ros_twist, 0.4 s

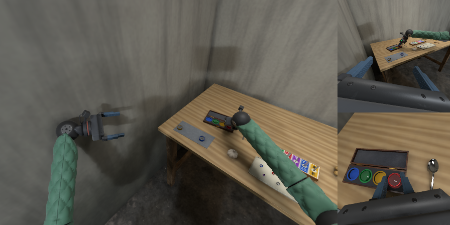R 900 -363 41, 63 -9 -77, -14 -99 0, 34. L 672 266 236, 44 -88 -19, -88 -38 -29, 110. Camera 146 3 765, 76 4 -65, 5 -100 0

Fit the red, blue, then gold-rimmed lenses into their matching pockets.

right_twist: {linear: {x: -0.001, y: -0.002, z: -0.005}, angular: {x: 0.00, y: 0.00, z: 0.00}}
right_gripper: {position: 0.024}
left_twist: {linear: {x: 0.000, y: 0.000, z: 0.000}, angular: {x: 0.00, y: 0.00, z: 0.00}}
left_gripper: {position: 0.110}
